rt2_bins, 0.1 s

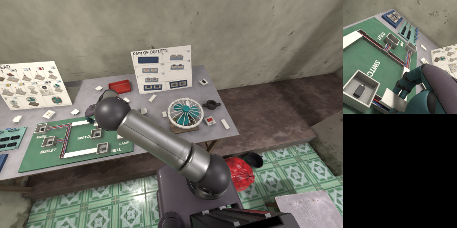R 511 509 896, 0 20 -98, 3 98 19, 22, tips 15 26 124, 24 64 125, 7 63 125, -10 43 56, -22 42 51. Base. Camera 12 143 1608, 54 -11 -84, -20 -98 0

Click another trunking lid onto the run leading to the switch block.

0 128 128 126 128 128 128 237 128 128 128 128 128 128 128 128 128 128 128 128 128 128 128 128 128 128
